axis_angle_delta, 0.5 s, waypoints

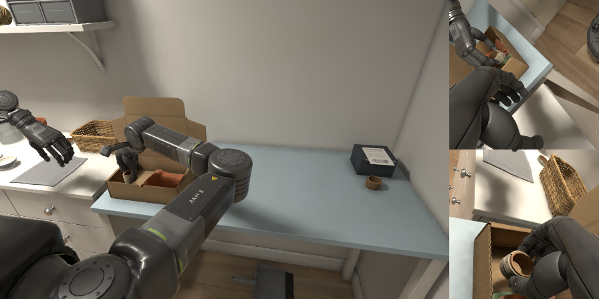R 548 56 83, 3 6 -100, 51 86 7, 31, tips 15 22 124, 21 68 126, 4 68 125, -12 63 122, -27 66 110. L 522 309 131, 14 0 -99, 18 98 3, 60, tips 15 -9 124, 21 -84 125, 4 -84 125, -12 -84 122, -27 -87 109. Base. Camera -69 -407 567, 85 18 -50, 18 -98 -4

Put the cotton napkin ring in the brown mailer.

right position: 0.0 0.0 -4.8; rotation: 0.06 -0.18 0.98 0.8; gripper: 1.7; thumb: 0.1 1.2 -0.2; index: 0.0 -0.8 -0.2; middle: 0.0 -0.4 -0.1; ring: 0.0 0.1 0.0; little: 0.0 0.0 0.0
left position: 0.0 -0.1 0.0; rotation: -1.00 0.09 -0.01 0.3; gripper: 6.0; thumb: 0.0 0.1 0.0; index: 0.0 0.0 0.0; middle: 0.0 0.0 0.0; ring: 0.0 0.0 0.0; little: 0.0 0.0 0.0
base: 0.0 0.0 0.0
